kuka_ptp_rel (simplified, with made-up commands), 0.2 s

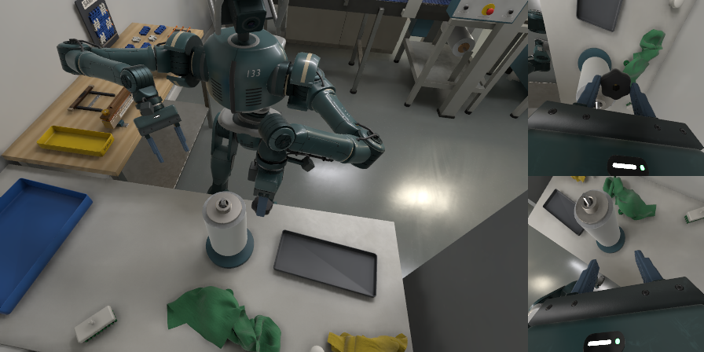R joints 109 53 -87 126 -86 64 28, 416 -87 350, 38 47 -80, 76 -65 -2, 64. L joints 87 42 -59 99 -98 109 149, 498 201 344, 23 -4 -97, 97 10 22, 52. Torso joints 429. Base. Camera 855 284 938, -59 -14 -80, -27 96 3

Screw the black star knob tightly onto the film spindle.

L: PTP_REL {A1 6.79, A2 -5.40, A3 -8.75, A4 -4.87, A5 6.67, A6 -1.97, A7 7.02}
L: GRIP(42.1)
